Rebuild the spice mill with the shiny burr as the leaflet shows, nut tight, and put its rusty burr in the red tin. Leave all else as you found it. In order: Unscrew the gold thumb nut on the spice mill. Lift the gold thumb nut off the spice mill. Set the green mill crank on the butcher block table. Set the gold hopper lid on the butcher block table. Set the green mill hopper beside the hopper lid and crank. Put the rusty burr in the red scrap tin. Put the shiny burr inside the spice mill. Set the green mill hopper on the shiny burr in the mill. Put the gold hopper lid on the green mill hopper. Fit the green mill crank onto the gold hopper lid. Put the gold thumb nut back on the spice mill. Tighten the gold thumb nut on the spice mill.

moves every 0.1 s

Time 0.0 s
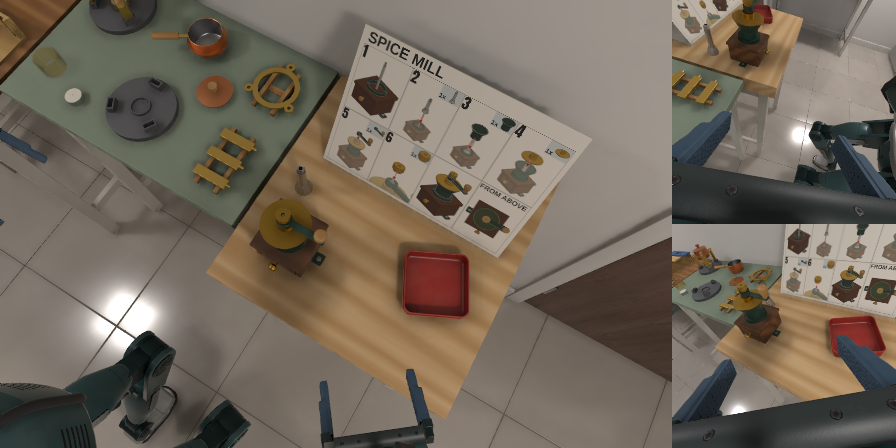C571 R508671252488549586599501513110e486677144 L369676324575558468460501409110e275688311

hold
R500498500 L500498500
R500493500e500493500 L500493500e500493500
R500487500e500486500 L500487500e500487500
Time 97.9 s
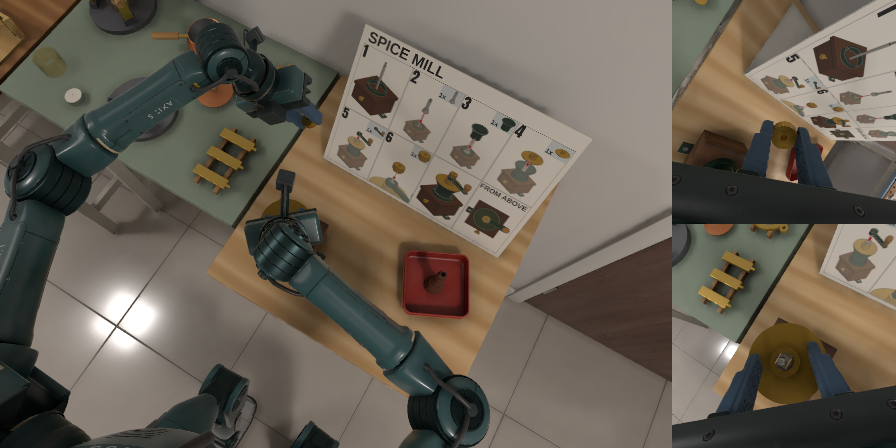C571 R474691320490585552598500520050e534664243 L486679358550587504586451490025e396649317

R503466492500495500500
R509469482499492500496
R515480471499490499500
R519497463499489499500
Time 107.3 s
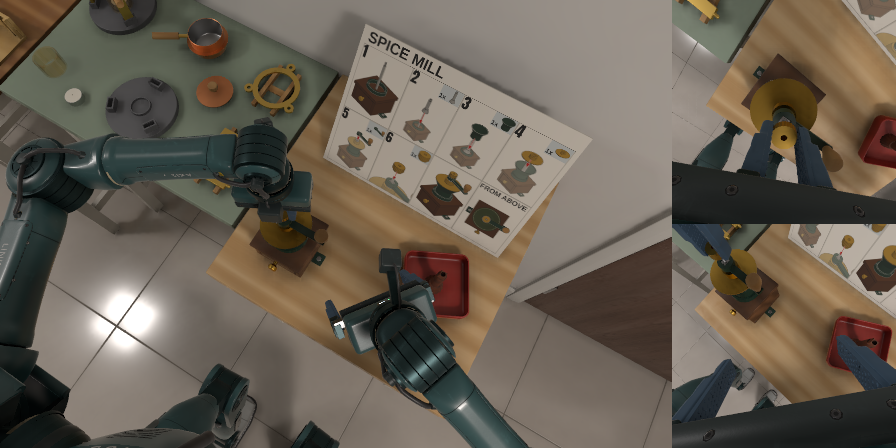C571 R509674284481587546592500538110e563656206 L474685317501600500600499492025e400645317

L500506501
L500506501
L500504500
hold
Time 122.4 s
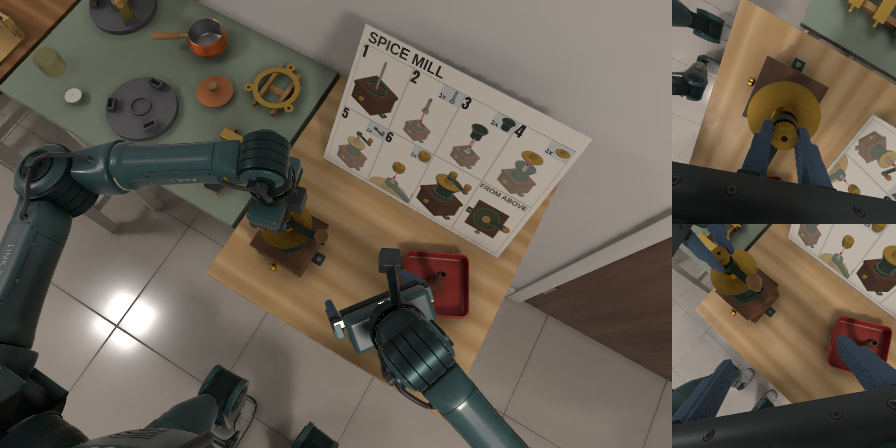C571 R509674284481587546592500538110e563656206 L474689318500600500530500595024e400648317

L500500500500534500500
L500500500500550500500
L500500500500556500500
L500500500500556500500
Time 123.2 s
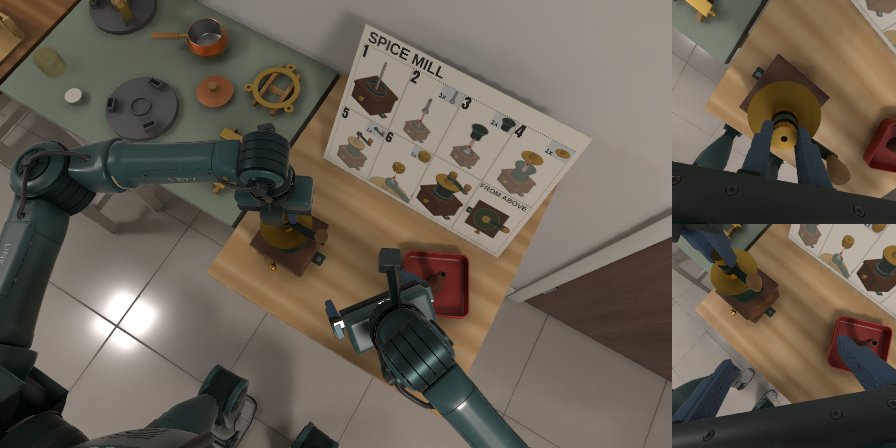C571 R509674284481587546592500538110e563656206 L474690317500600499598500481024e400647317

L501500500500556499500
L501500500500557499500
L501500500501557500500
L501500500501557499500
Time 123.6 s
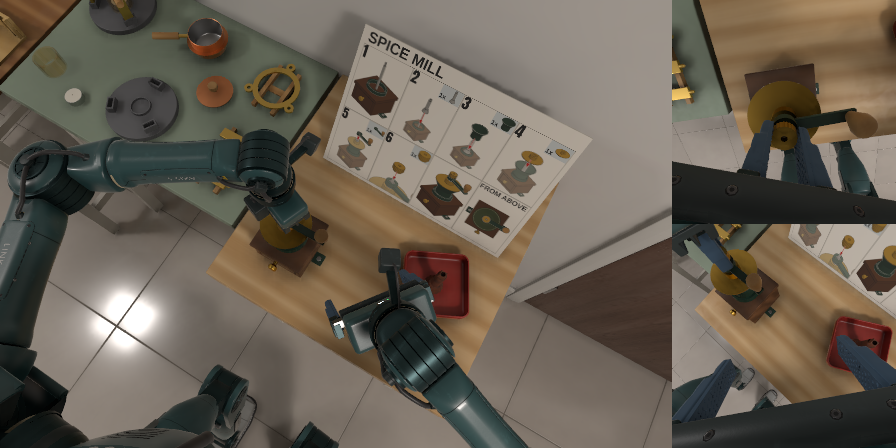C571 R509674284481587546592500538110e563656206 L474690318500600500553500415024e400646317

L501500500500556499500
L501500500500556500500
L501500500500557500500
L501500500500557499500
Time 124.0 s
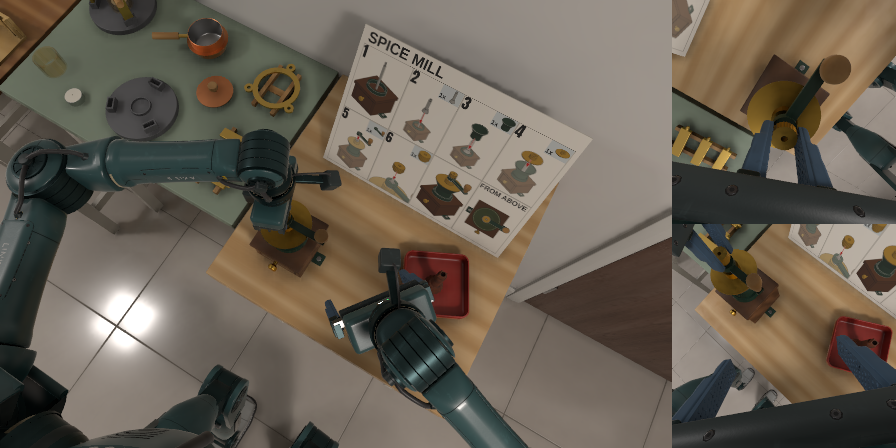C571 R509674284481587546592500538110e563656206 L474690318500600500473499404024e399645317

L501500500500556499500
L501500499500556500500
L501500499501557500500
L501500499500557499500
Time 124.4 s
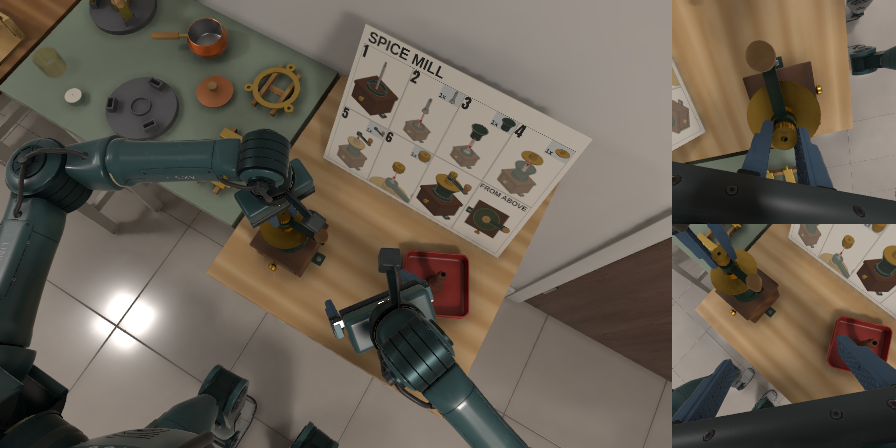C571 R509674284481587546592500538110e563656206 L474690318500600500416499446024e399645317

L501500499500557499500
L501500499500557500500
L501501499500556500500
L501501499500556499500
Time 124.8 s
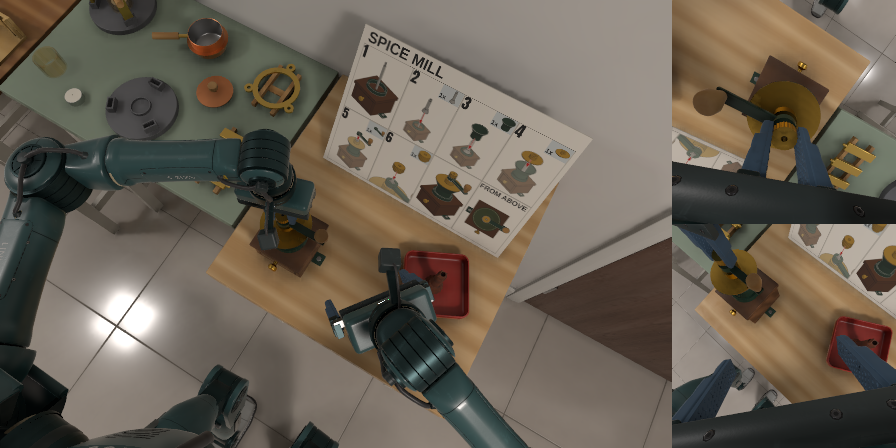C571 R509674284481587546592500538110e563656206 L474690318500600500403500525024e399644317

L501501499500557499500
L500501499500557500500
L500501499500556500500
L500501499500544499500
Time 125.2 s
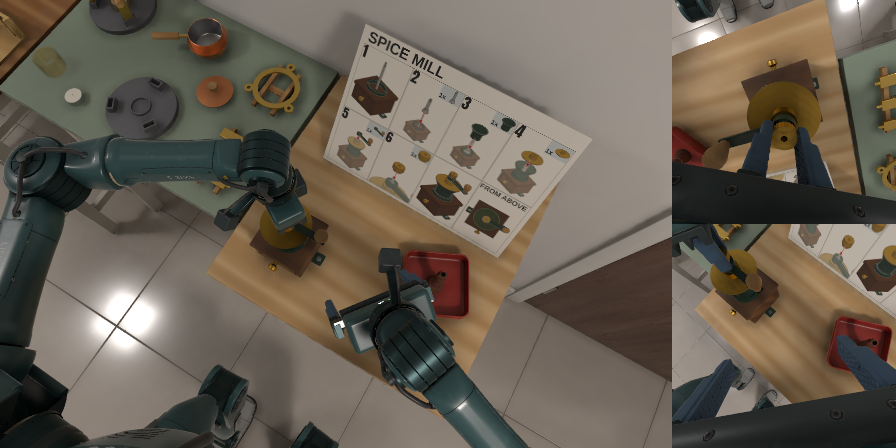C571 R509674284481587546592500538110e563656206 L474690318500600500462500593024e399644317

L500501499500523499500
hold
hold
L500501500500499500510
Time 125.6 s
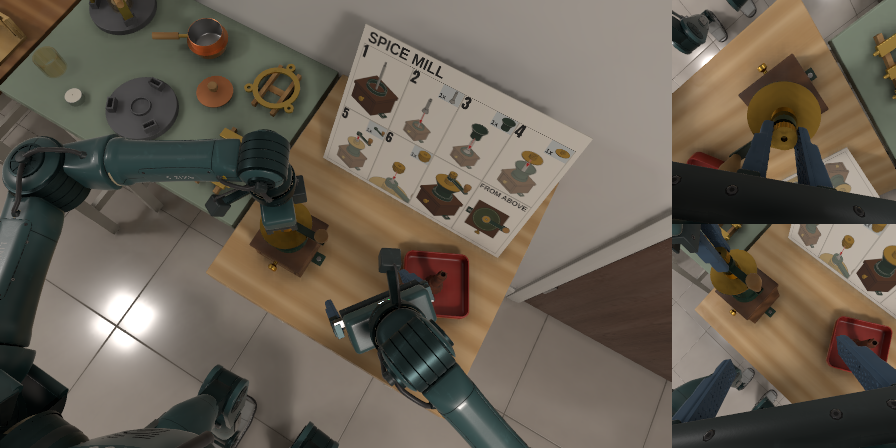C571 R509674284481587546592500538110e563656206 L474690318500600500482500598024e399644317

hold
hold
L500500500
L500499500500496500500
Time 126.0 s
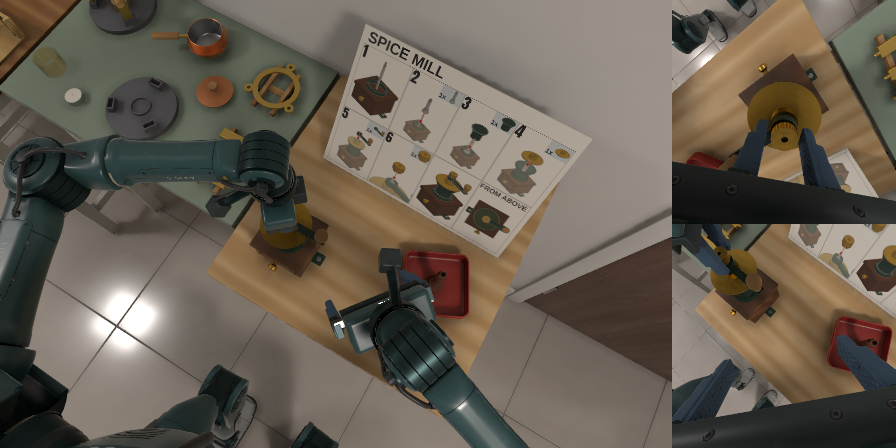C571 R509674284481587546592500538110e563656206 L474690318500600500481500598034e399644317

L500499500500477500500
L500500500500456500500
L500500500500446500500
L500500500500444500500
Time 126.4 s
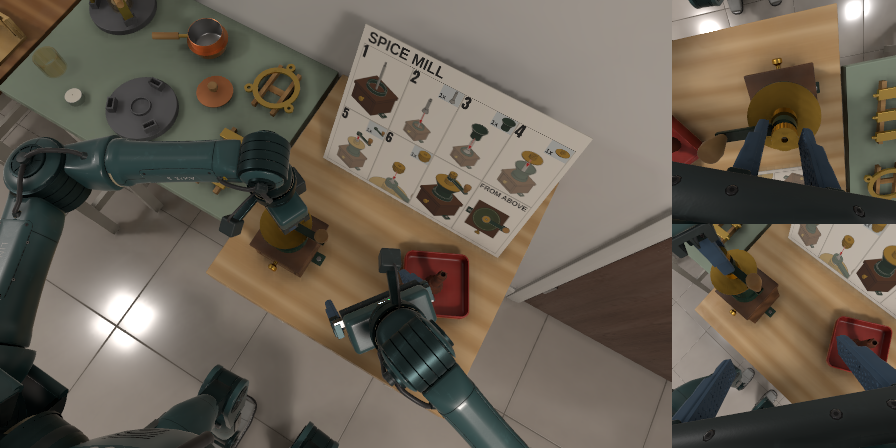C571 R509674284481587546592500538110e563656206 L474690318500600500434500575034e399644317

L500500500499444500500
L500500500499443500500
L500500500500443500500
L500500500500444500500
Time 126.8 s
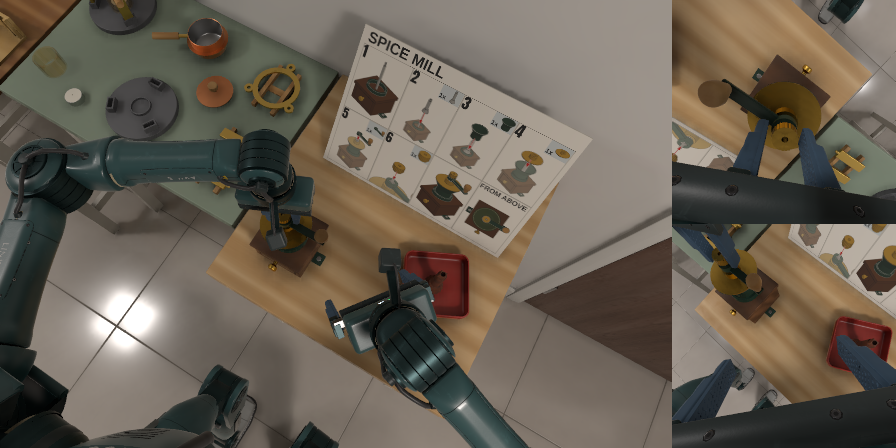C571 R509674284481587546592500538110e563656206 L474690318500600499401500512034e399645317

L500500500500444500500
L500500500500443500500
L500500500500443500500
L500500500500444500500
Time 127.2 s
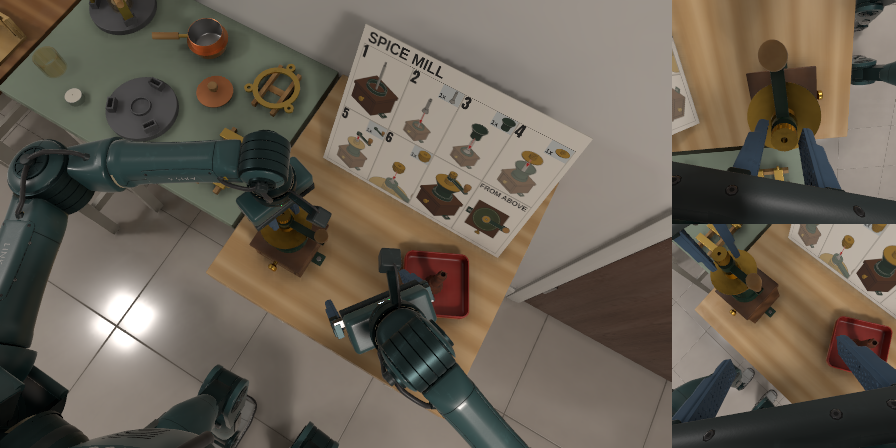C571 R509674284481587546592500538110e563656206 L474690318500600500431500428034e400646317

L500500500500444500500
L500501500500444499500
L500501500500443499500
L500500500499443500500
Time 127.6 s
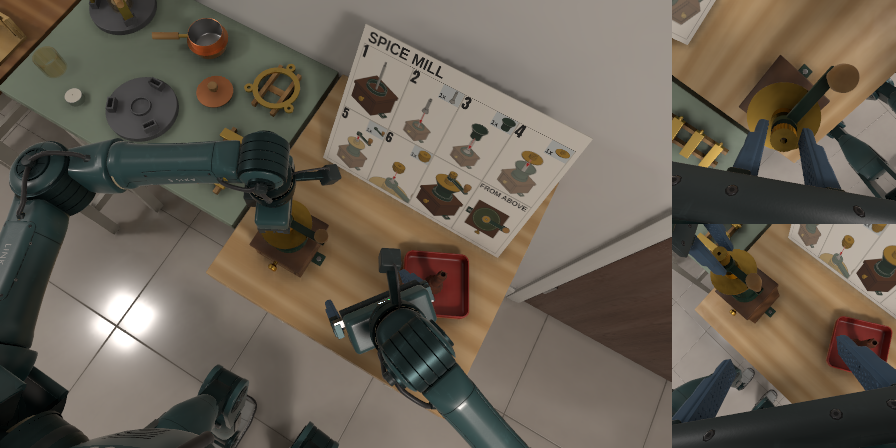C571 R509674284481587546592500538110e563656206 L474690318500600500496500400034e399647317

L500499500499444500500
L500500500500444500500
L500500500500443500500
L500500500500443500500
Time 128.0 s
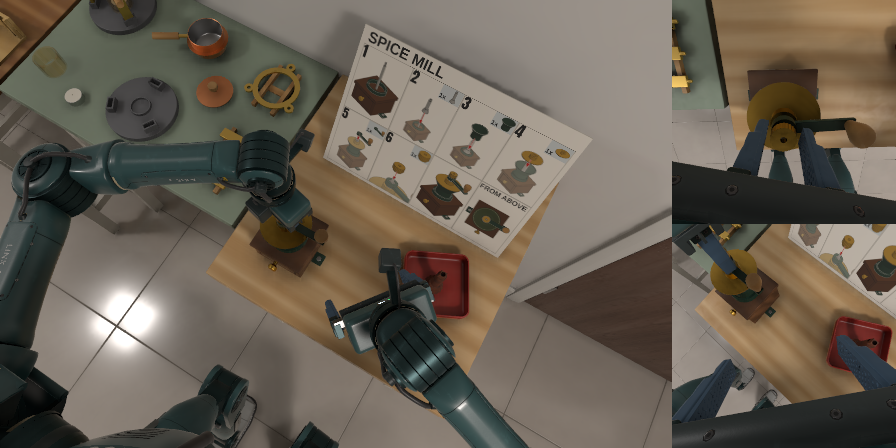C571 R509674284481587546592500538110e563656206 L474690318501600500578499437034e400648317

L500500500499444500500
L500500500499444500500
L500500500500444500500
L500500500500444500500
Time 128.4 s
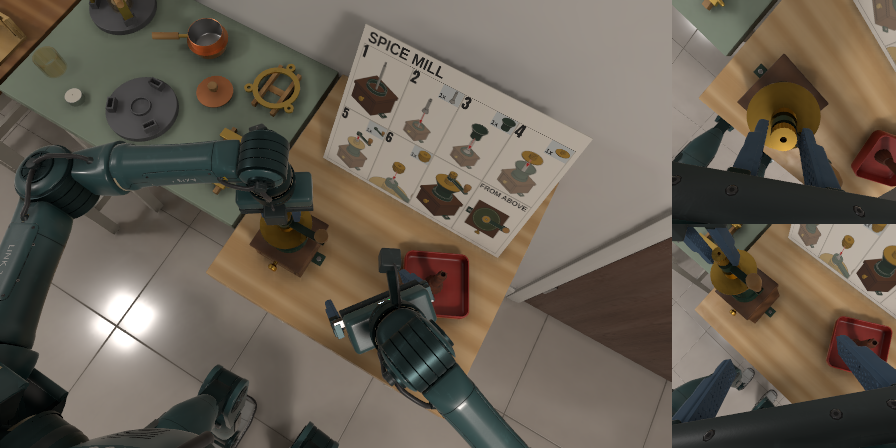C571 R509674284481587546592500538110e563656206 L474690318501600499600499504034e400649317

L500500499499443500500
L500500500499443500500
L500500500500444501500
L500500500500448501500
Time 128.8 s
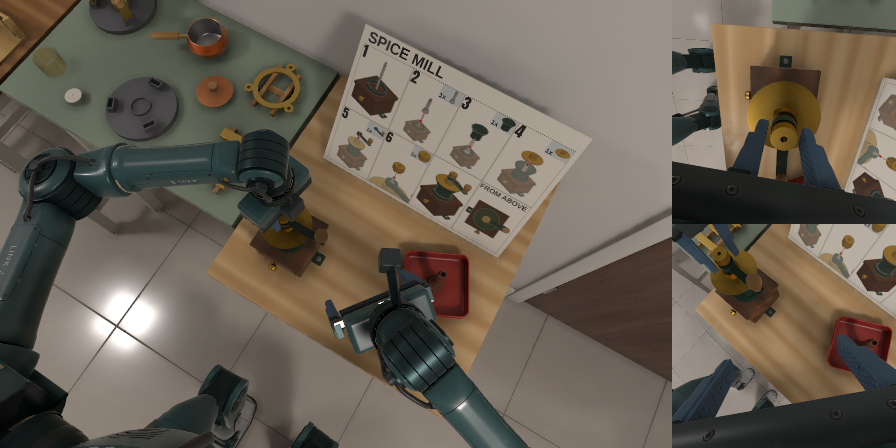C571 R509674284481587546592500538110e563656206 L474690318501600500564500577034e400651316

L500500500500466500500
hold
hold
L500500500500500500481
